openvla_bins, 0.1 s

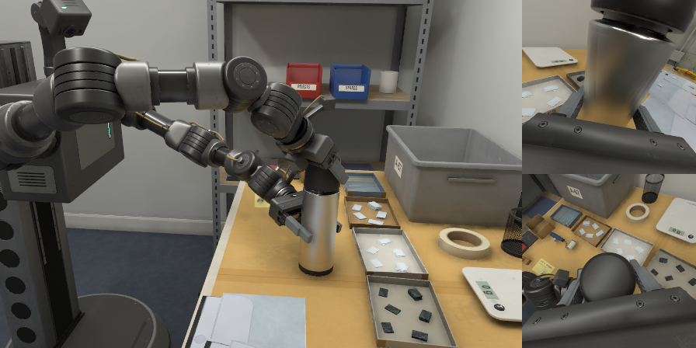R 136 -4 870, 53 51 68, 65 27 -71, 73. L 130 122 898, 55 48 -68, -82 19 -54, 74. Camera 1275, 2 -94 -35

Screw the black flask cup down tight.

128 128 127 128 153 138 133 128 128 128 128 128 128 133
